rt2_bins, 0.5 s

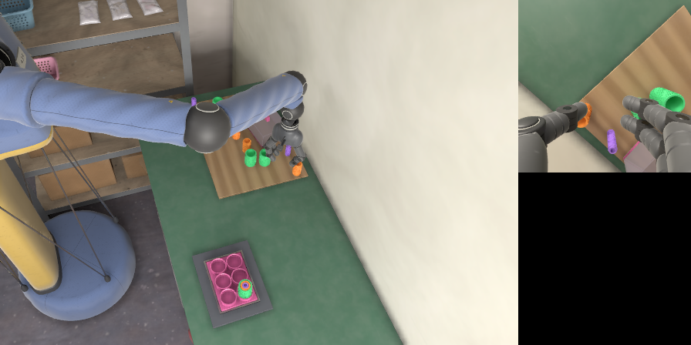R 895 -353 986, -1 0 -100, -64 76 1, 49, tips 0 -36 177, 15 35 178, -15 35 178. Camera 334 -1280 2363, 26 53 -81, 92 -38 5

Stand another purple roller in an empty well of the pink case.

0 174 189 120 129 128 126 173 128 128 128 128 128 128 128 128 128
